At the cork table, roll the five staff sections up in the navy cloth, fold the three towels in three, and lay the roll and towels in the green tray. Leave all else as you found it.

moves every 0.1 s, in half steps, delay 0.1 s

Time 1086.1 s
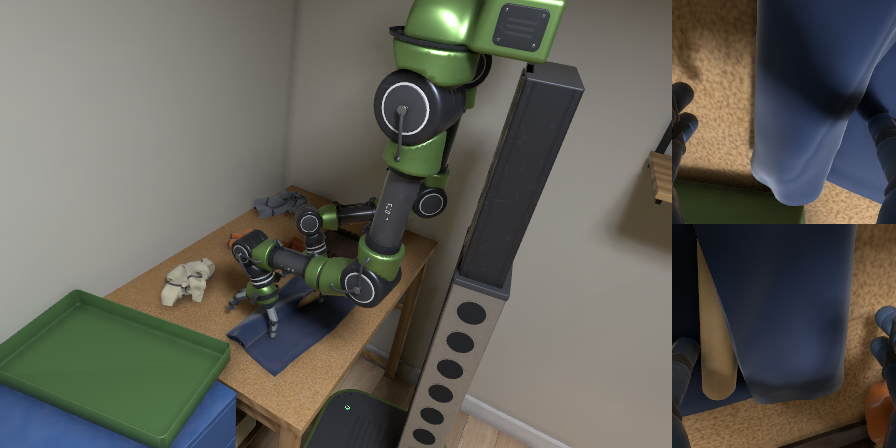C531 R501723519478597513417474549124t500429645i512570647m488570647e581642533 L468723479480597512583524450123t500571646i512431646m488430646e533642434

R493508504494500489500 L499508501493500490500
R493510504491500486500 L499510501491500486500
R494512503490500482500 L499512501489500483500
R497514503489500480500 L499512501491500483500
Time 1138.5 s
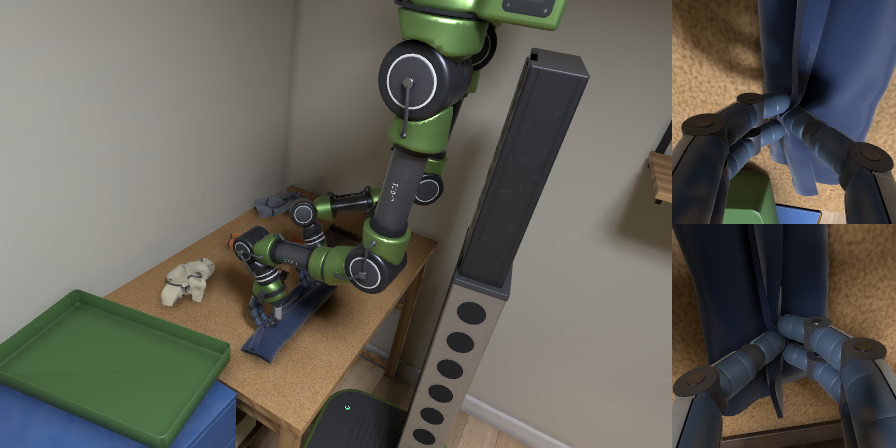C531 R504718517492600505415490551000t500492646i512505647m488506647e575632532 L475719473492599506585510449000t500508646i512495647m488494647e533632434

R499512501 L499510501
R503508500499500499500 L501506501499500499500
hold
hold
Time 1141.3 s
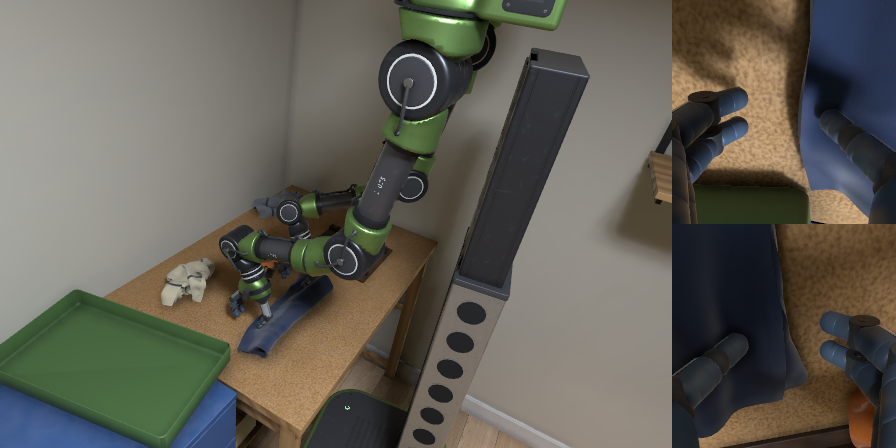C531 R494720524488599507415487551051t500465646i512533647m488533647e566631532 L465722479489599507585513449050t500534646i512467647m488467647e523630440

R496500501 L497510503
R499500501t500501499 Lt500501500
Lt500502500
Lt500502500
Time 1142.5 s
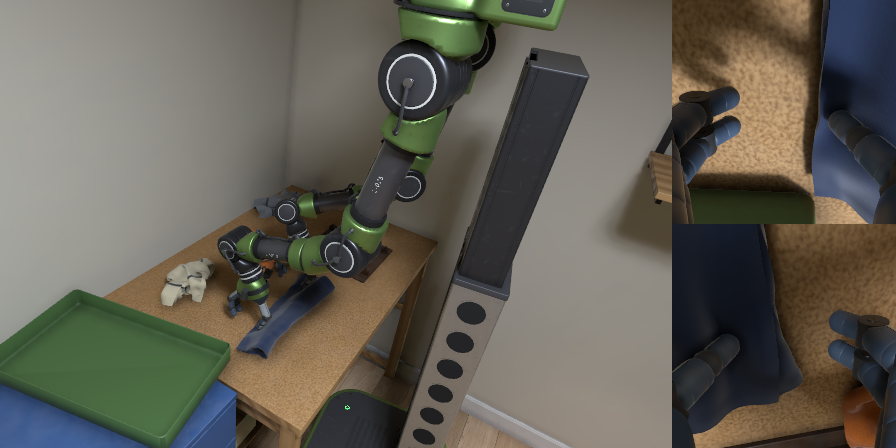C531 R492720524488599507415486551080t500450646i512547647m488547647e564631532 L464722480488599508585514449079t500550645i512454647m488454647e522630441

R497482500t500471497i500527499m500527499 L499474504t500540492i500473500m500473500
R497478503503500503500t500479497 L499472501500500503500t500531492i500482500
R497476503t500490499i500510499m500510499 L499472501501500504500t500518494i500490499m500490499
R499478501503500503500t500501501 L499472501t500504498
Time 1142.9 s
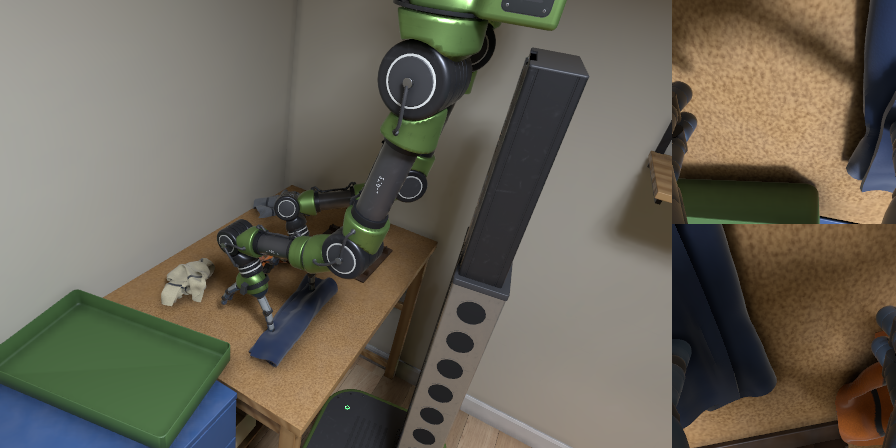C531 R491717524487599508415484551126t500420643i512573646m488573646e566631532 L463718481487599508585515449126t500590638i512427647m488427647e523630441

R500480500t500505502 L500474500503500503500t500492505
R503484500501500501500 L504478499t500486507
R506488497 L508484494t500487506
R510492496 L513490493
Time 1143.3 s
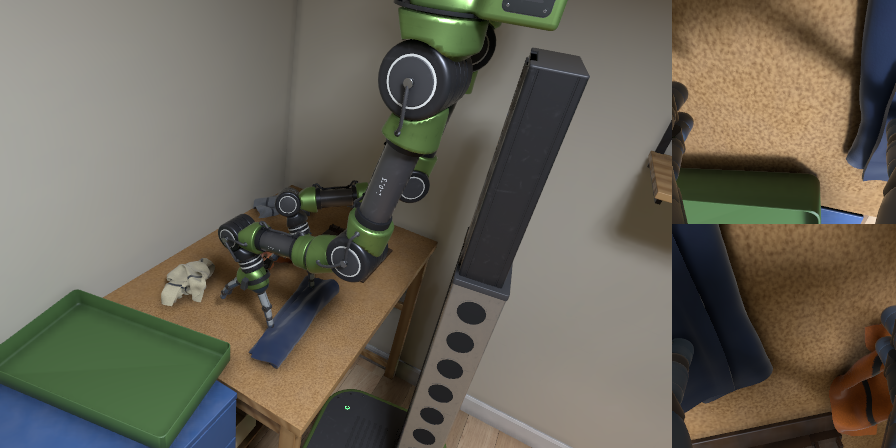C531 R491714525486599508416483551126t500425645i512574646m488574646e567631532 L463714481486599509585517449126t500580643i512427647m488427647e525631439

R514496491 L517494491
R517496491 L523498489
R520498489 L525498486
R521498490 L527498484
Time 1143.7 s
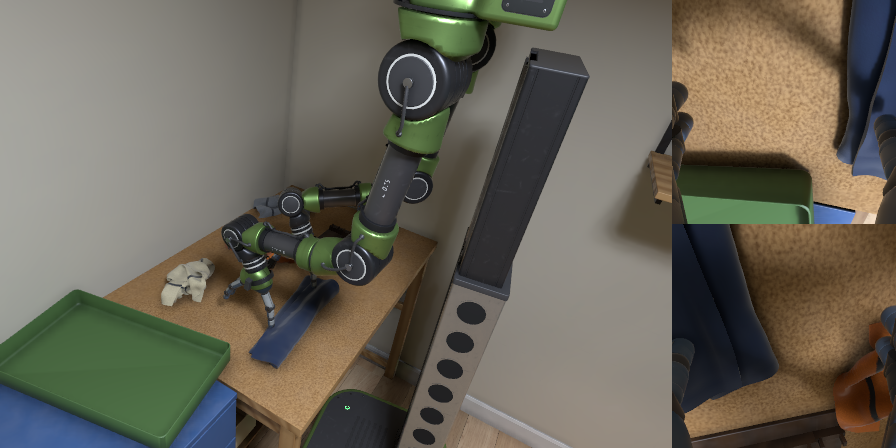C531 R493713523486599509416483551126t500425645i512574646m488574646e569631532 L466713479486599509585517449126t500575645i512427647m488427647e527631438

R521498487 L527496484
R524498487 L530498481
R525498486 L531498483
R525498486 L532498481
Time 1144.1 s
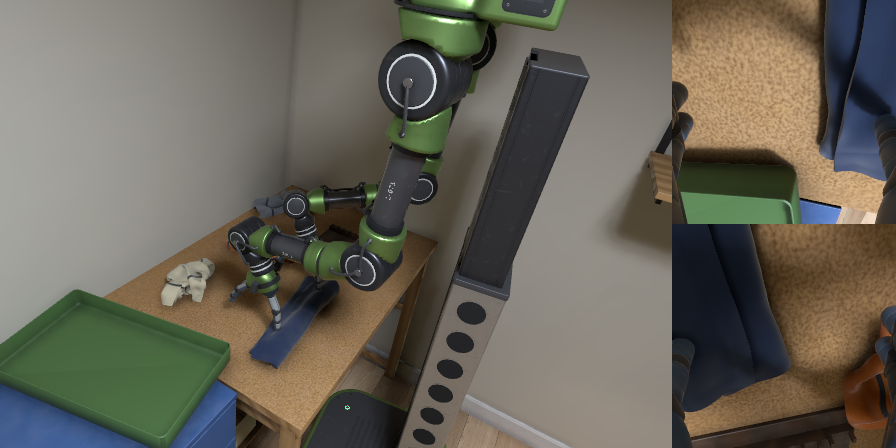C531 R497713521486599509416483551126t500425645i512574646m488574646e573632532 L471713476486599509585517449126t500575645i512427647m488427647e533632434

R523498486 L531498483
R524500487 L530500481
R521500487499500499500 L527500484499500499500
R520500489497500497500 L525500486497500497500
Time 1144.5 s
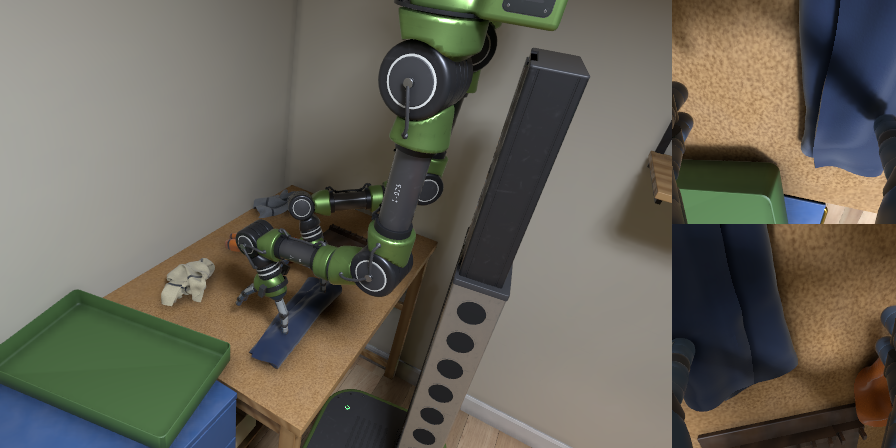C531 R501713519486599508415484551126t500426645i512574646m488574646e577632532 L476713473486599509585516449126t500575645i512427647m488427647e538632431

R518502490496500496500 L524500487497500497500
R517504491 L520504489497500497500
R514506491499500496500 L518508490499500496500
R511508494499500496500 L516508493499500496500
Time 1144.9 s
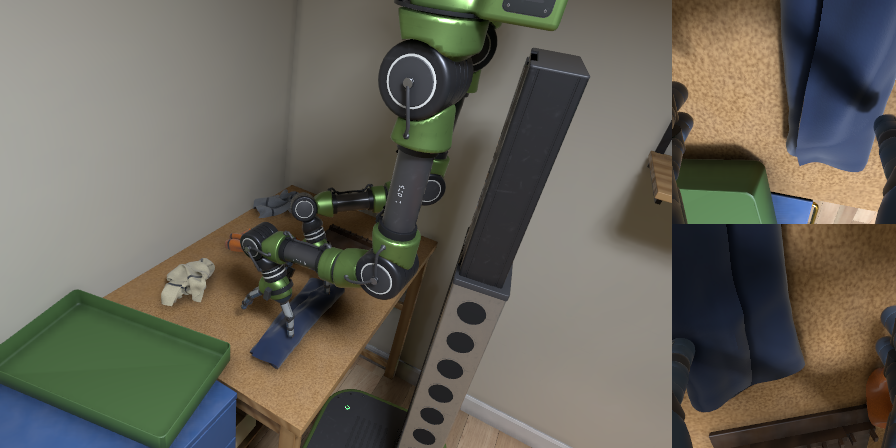C531 R503713517488599507415486551126t500426645i512574646m488574646e577632532 L479713471488599508585514449126t500575645i512427647m488427647e539632430

R507510496499500496500t500500501 L513508493499500496500
R506510497497500497500 L507508496497500497500
R504508499497500497500 L506508497497500497500
hold
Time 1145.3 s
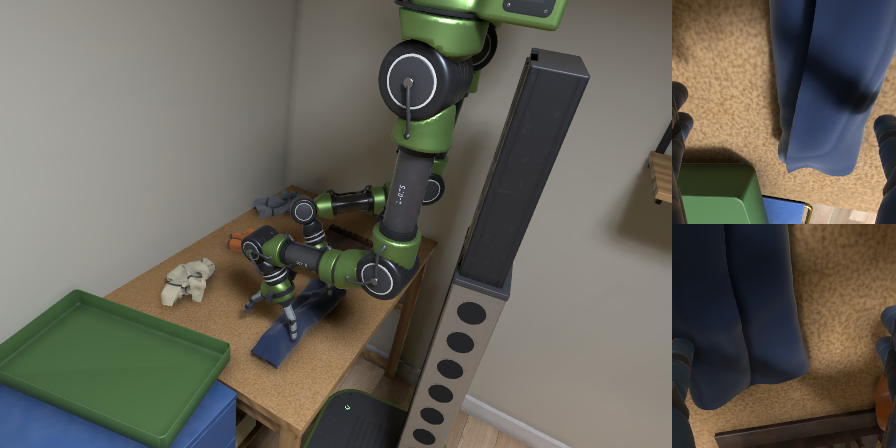C531 R505715516490599506415489551126t500425646i512574646m488574646e577632532 L481715470490599507585512449126t500575645i512427647m488427647e540632429

L503502500
hold
hold
R500498500t500507500i500493500m500493500 L501496499501500501500t500492500i500507500m500507500
R500494500t500512500i500487500m500487500 L501492499t500487500i500512500m500512500
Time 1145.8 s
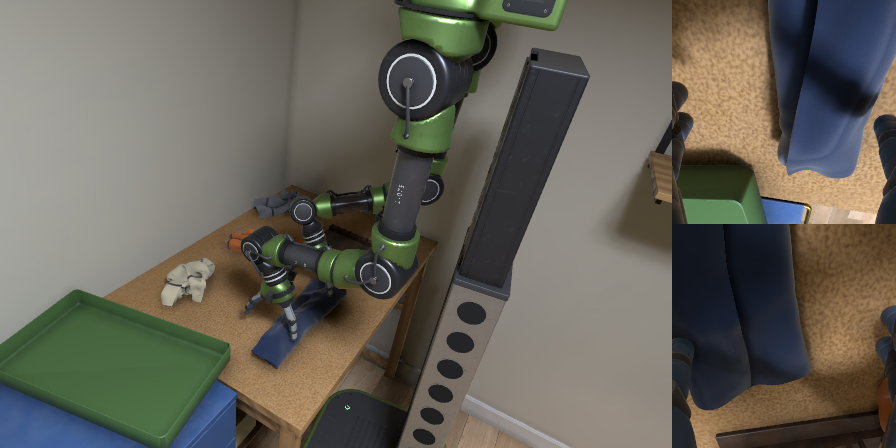C531 R505715516491599505415490551126t500425646i512574646m488574646e576632532 L481716470491599506585511449126t500575645i512427647m488427647e539632430

R500486500i500488500m500488500 L501484499504498504500t500488500i500511500m500511500
R503482500t500511500i500489500m500489500 L503480500504498507500t500488500i500511500m500511500
R504484499500500500500t500511500i500489500m500488500 L504484499t500488500i500511500m500511500
R508490497499500499500t500511500i500488500m500488500 L506490497t500488500i500511500m500511500
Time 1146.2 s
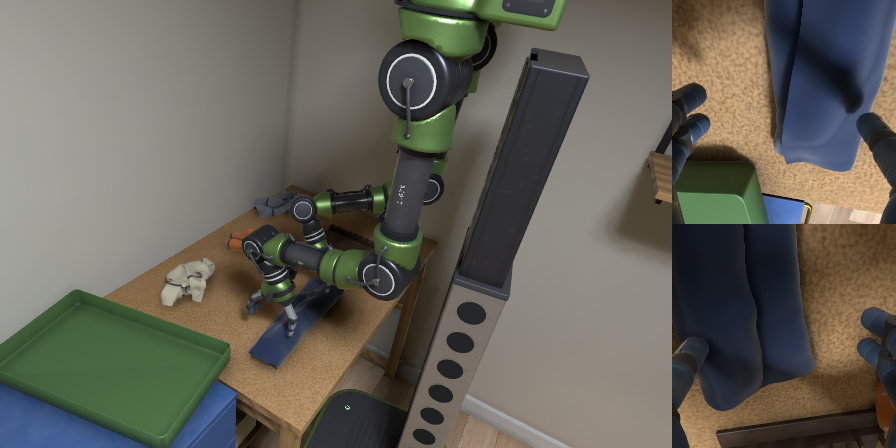C531 R504714516491599505415490551105t500437646i512559647m488559647e577632532 L481714470489599508585514450103t500560646i512440647m488440647e541632429

R513494493t500510500i500489500m500488500 L508496494t500488500i500511500m500511500
R518496490499500496500t500510500i500495500m500495500 L511498494t500495500i500511500m500510500
R524498484t500504500i500495500m500496500 L516498493t500495500i500504500m500504500
R528498483t500504500 L518498490t500496500i500504500m500504500
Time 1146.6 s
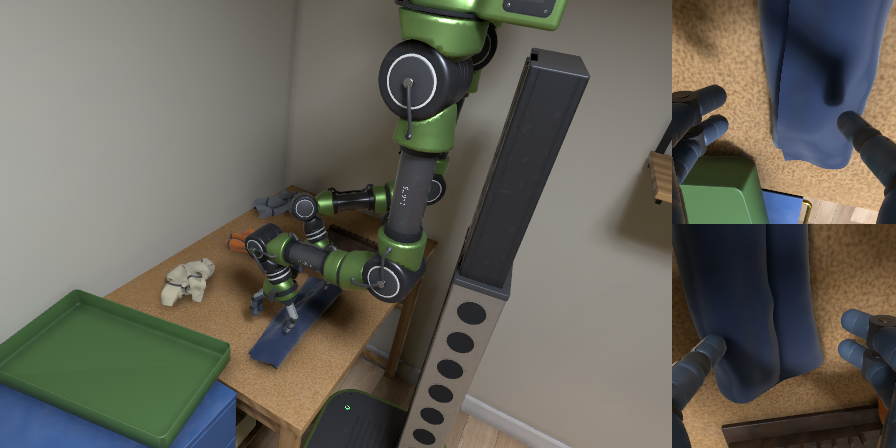C531 R506712516492600504415491551079t500450646i512547647m488546647e578632532 L482713470487599508585515450076t500547646i512454647m488454647e543632427

R534498480499500499500i500498500m500497500 L520498489t500493500i500503500m500504500
R537498480497500497500t500510499i500493500m500492500 L523500486t500498500i500502500m500503500
R538498479t500502500i500497500m500498500 L524500487t500493499i500506499m500506499
R537500477497500497500t500499500i500501500m500501500 L524500487500500497500t500502500i500500499m500500499
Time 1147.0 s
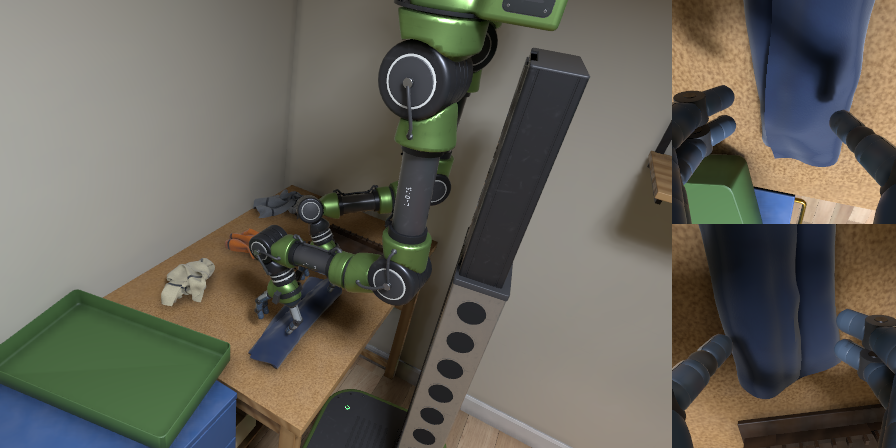C531 R511712512494600504415493551070t500456646i512543647m488543647e582632533 L485712468487599508585515450067t500541646i512458647m488458647e546632425

R537500480i500503500 L524500487i500499500m500499500
R532500481497500497500 L521498487
R530498484499500496500 L520498489
R525500486499500496500m500501500 L520500489
